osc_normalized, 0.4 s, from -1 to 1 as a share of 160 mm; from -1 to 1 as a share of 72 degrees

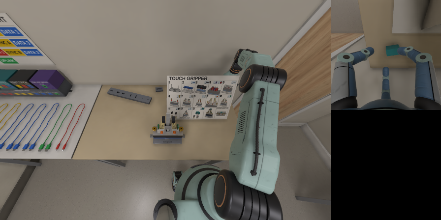R 637 -239 71, -1 0 -100, 49 87 0, 62, tips 0 -39 146, 34 19 147, -33 19 147. Base. Head 0 58. Camera 38 210 705, 53 0 -85, 0 -100 0

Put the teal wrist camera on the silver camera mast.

[0.084, 0.150, -0.082, -0.004, -0.005, 0.117, 0.11, 0.000, 0.000, 0.000, 0.000, 0.000, 0.000, -0.007, 0.005, 0.001, 0.000, 0.000, 0.000, 0.000, 0.000]
